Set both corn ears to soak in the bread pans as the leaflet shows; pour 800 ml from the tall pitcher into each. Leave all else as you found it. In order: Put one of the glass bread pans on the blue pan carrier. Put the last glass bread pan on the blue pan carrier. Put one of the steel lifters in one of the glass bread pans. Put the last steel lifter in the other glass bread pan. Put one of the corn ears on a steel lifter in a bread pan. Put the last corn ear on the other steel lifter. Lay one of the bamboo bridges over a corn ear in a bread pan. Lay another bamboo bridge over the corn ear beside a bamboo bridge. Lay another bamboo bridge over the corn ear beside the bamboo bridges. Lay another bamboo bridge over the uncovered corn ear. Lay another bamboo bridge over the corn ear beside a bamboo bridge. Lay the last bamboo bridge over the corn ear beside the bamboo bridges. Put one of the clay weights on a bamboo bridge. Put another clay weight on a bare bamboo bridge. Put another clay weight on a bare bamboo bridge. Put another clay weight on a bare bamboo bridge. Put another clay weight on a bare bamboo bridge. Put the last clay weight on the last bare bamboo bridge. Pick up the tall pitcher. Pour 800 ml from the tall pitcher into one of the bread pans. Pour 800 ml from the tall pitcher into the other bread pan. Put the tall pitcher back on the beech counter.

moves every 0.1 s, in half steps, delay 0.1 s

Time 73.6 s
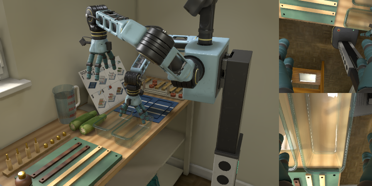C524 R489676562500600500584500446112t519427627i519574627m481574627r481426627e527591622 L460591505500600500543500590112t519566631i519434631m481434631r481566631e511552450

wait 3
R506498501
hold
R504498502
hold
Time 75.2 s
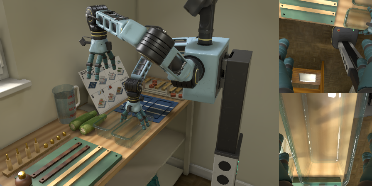C524 R489687563500600500584500446112t519427627i519574627m481574627r481426627e527597621 L460591505500600500543500590112t519566631i519434631m481434631r481566631e511552450

R504518502
hold
hold
R501500502t500505503i500493504m500493504r500507504
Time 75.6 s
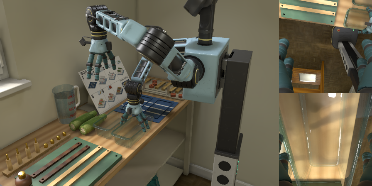C524 R489690564500600500584500446112t519426627i519574627m481574627r481426627e527599620 L460591505500600500543500590112t519566631i519434631m481434631r481566631e511552450

Rt500511504i500488504m500488504r500512504
Rt500501500i500498501m500498501r500503501
R504500499t500508503i500484505m500484505r500517506
Rt500520505i500465506m500465506r500535507
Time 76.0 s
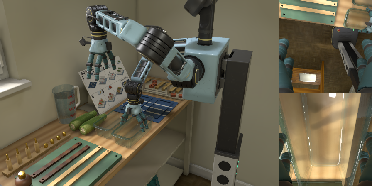C524 R489690564500600500584500446112t519430628i519568629m481568629r481430628e527599620 L460591505500600500543500590112t519566631i519434631m481434631r481566631e511552450

Rt500530506i500451504m500451504r500550505
Rt500528506i500455504m500455504r500548505
Rt500524505i500460504m500460504r500543505
Rt500518505i500468505m500468505r500533506
Rt500514504i500475505m500475505r500527506
Rt500511504i500479505m500479505r500522506
Rt500509503i500483504m500483504r500519505
Rt500508503i500485504m500485504r500516505
R502488503t500516504i500473505m500473505r500528506e498488497
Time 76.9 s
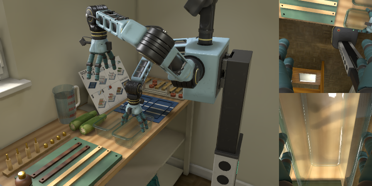C524 R489689563500600500584500446112t519432629i519565630m481565630r481431629e527599620 L460591505500600500543500590112t519566631i519434631m481434631r481566631e511552450

R505468503t500517505i500471505m500470505r500530506
R523454510i500470505r500530506
R554452524t500512504i500476505m500476505r500523506
R588464538500498500500t500509503i500482504m500482504r500519505
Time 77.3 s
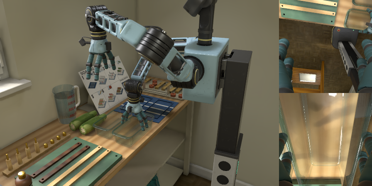C524 R490687564500600500584500446112t519432629i519565630m481565630r481432629e527595622 L459591505500600500543500590112t519566631i519434631m481434631r481566631e511552450

R612472552t500507503i500485504m500485504r500516505
R619482564t500506503i500487504m500487504r500514505
R616488577502498499500t500506502i500488503m500488503r500512504
R605492588t500513504i500478505m500478505r500523506
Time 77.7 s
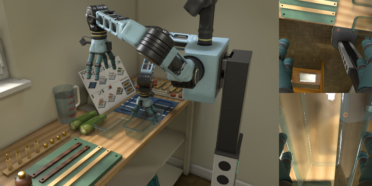C524 R506682572499600500584501446112t519431629i519565630m481565630r481431629e531588633 L460591505500600500543500590112t519566631i519434631m481434631r481566631e511552450

R594494601t500523505i500462505m500462505r500539506
R582494611t500526506i500457504m500457504r500544506
R569494621500498497500t500523505i500461504m500461504r500539505e604496601
R554494625t500517505i500469505m500469505r500530506e627518607
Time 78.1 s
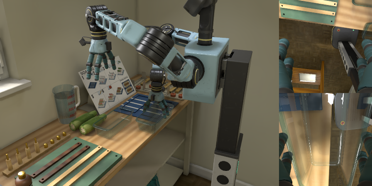C524 R521682588499600500585501447112t519433629i519565631m481565631r481432630e542584648 L460591505500600500543500590112t519566631i519434631m481434631r481566631e511553450

R543494629t500513504i500475505m500475505r500524506e648538602
R528496633t500510503i500479505m500479505r500520505e655550585 Le500498503
R513496637502498499500t500508503i500482505m500482505r500517505e649548561
R500496640t500513504i500475505m500475505r500524506e630530540
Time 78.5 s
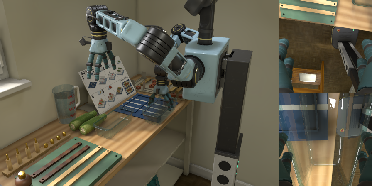C524 R529681609500600499586500448112t519432629i519565631m481565631r481432629e565589665 L460591505500600500543500590112t519566631i519434631m481434631r481566631e511552450

R490496640t500515504i500472505m500472505r500527506
R487494627t500517505i500470505m500470505r500529506
R486494605r500530506
R489494574r500529506
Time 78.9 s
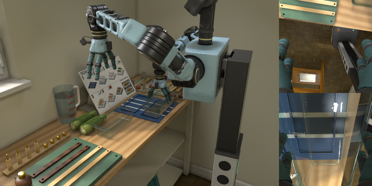C524 R527681631501600499586499449112t519432629i519565631m481565631r481432629e584593670 L460591505500600500543500590112t519566631i519434631m481434631r481566631e511552450

R495494542r500528506
hold
hold
R502494499501500502500
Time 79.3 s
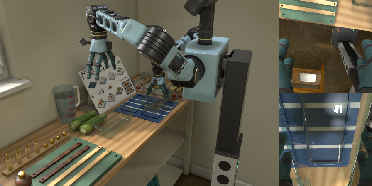C524 R526681641501600500586499449112t519432629i519565631m481565631r481432629e588593670 L460591506500600500543500590112t519566631i519434631m481434631r481566631e511552450

R502494499
R502496499
R503504498
R505514496
R506518495500502500500
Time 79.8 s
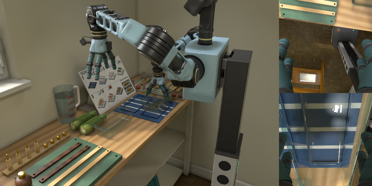C524 R526682641500600500586500449112t519432629i519565631m481565631r481432629e588593670 L460591505500600500543500590112t519566631i519434631m481434631r481566631e511552450

R506516498
R503514498
R503514498
hold
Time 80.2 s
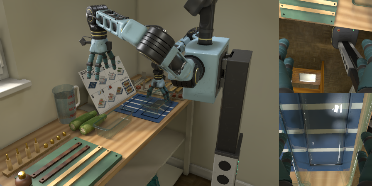C524 R526686641500600500586500448112t519432629i519565631m481565631r481432629e587594670 L460591505500600500543500590112t519566631i519434631m481434631r481566631e511552450

R502500499t500516505m500471505r500527506
hold
hold
Ri500469505m500469505r500528506
hold
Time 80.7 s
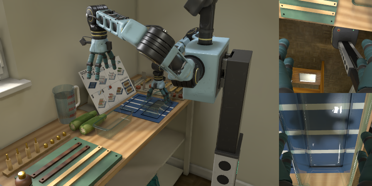C524 R526687641500600500586500448112t519432629i519564631m481565631r481432629e586595670 L460591505500600500543500590112t519566631i519434631m481434631r481566631e511552450

R499496496t500517505i500468505m500468505r500529506
hold
hold
Rt500518505i500467505m500467505r500530506
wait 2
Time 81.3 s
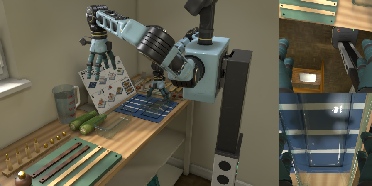C524 R526687641500600500586500448112t519432629i519564631m481564631r481432629e586595670 L460591505500600500543500590112t519566631i519434631m481434631r481566631e511552450

R503500498t500509503i500484504m500484504r500515505
Rt500501500i500501500m500501500r500501500
Rt500498500i500502500m500502500r500498499
Rt500496500i500504499m500504499r500496498
Rt500490495i500510495m500510495r500489493
Rt500492495i500510494m500510494r500488492
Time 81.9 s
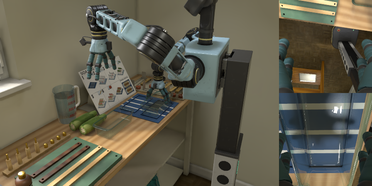C524 R526688640500600500586500448112t519429628i519568630m481568630r481429628e586595670 L460591505500600500543500590112t519566631i519434631m481434631r481566631e511552450

Rt500497497i500507495m500507495r500494496
Rt500501500i500503498r500502501
Rt500502501r500505503
hold
